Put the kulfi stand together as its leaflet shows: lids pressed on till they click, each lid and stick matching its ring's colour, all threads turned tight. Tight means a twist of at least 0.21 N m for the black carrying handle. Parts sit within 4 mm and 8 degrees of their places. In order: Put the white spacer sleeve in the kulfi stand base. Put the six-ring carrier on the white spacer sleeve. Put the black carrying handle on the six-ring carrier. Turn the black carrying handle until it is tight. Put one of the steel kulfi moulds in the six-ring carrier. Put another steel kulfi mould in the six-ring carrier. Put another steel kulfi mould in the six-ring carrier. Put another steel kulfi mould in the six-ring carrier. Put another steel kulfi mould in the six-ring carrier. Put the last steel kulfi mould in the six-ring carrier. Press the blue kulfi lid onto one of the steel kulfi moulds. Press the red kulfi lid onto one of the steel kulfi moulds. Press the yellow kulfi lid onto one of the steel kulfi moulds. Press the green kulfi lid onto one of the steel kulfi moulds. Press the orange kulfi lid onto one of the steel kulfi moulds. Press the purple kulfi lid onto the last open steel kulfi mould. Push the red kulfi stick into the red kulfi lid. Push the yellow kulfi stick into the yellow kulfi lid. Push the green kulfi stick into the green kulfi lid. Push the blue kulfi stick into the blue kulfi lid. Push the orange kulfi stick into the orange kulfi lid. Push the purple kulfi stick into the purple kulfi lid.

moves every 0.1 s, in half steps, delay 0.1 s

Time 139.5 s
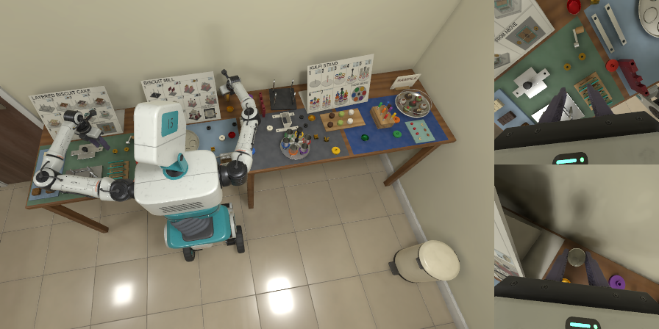C563 R463827546474585547587500549040e503758445 L300806433500600500596500472053e291747359

R505436497
R513414490500498500500
R532402475498494501500
R554402462498490501500
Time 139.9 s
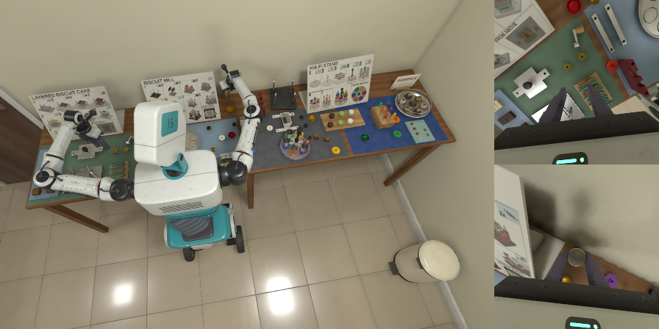C563 R464814546474584547587499549040e507751444 L300806433500600500596500472053e291747359

R578424447498486501500
R594452435498482501500
R601476428498482501500e602490437
R604492426499482498500
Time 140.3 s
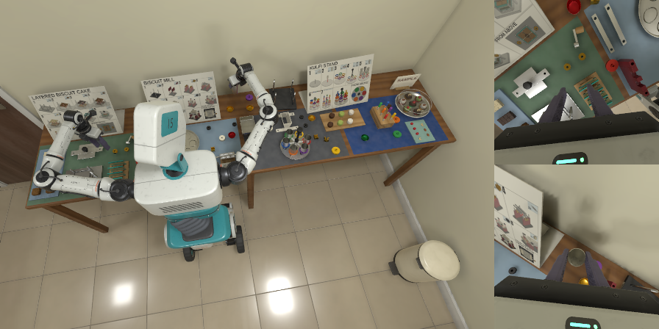C563 R480798535470584544582500557040e527743434 L300806433500600500596500472053e291747359

R606498424499480498500
R606500424498480501500
R606500424498482501500
R606502424497482499500
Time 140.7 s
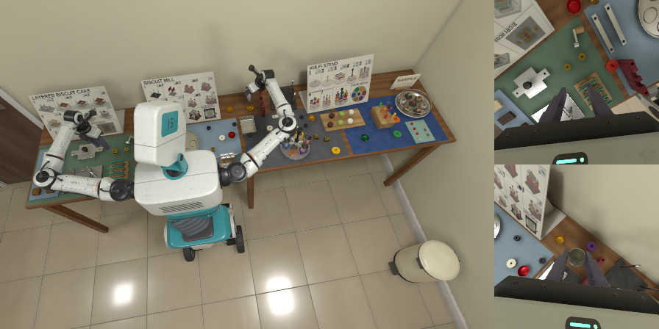C563 R503796518464584540573499568040e546745419 L300806433500600500596500472053e291747359

R606500424497480499500
R609500425497480499500
R609500425500482500500
R606500424500482500500
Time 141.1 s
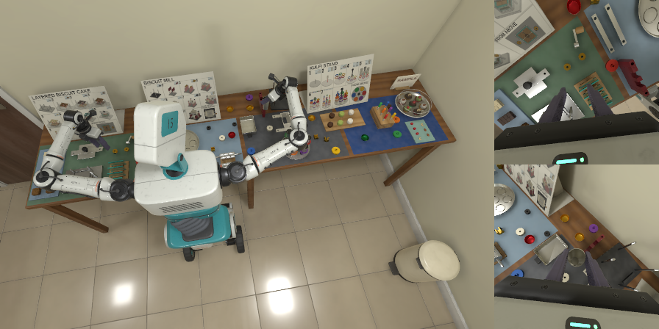C563 R529796499458585533562500579040e558750401 L300806433500600500596500472053e291747359

R606500424498480501500
R607500426497480499500
R607500426499482498500
R604500426499484498500
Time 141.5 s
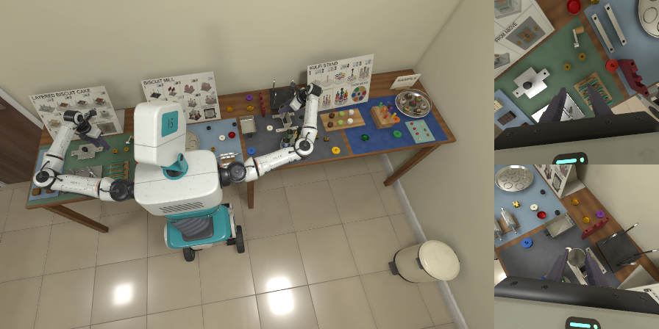C563 R549795485454584528551500586040e560751395 L300806433500600500596500472053e291747359

R594504432499484498500
R579508446499486498500
R550518467497490499500
R522528486
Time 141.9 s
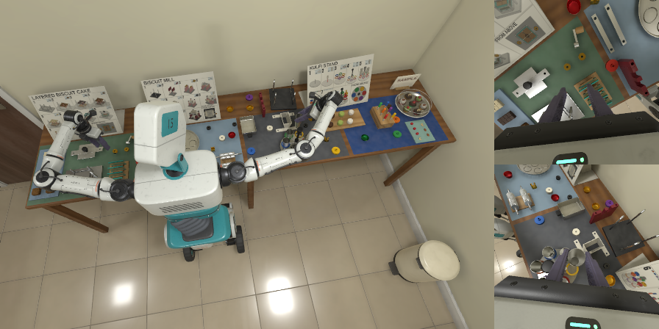C563 R570796470451584523541499591040e561751394 L300806433500600500596500472053e291747359

R507524496
R502516499
hold
hold
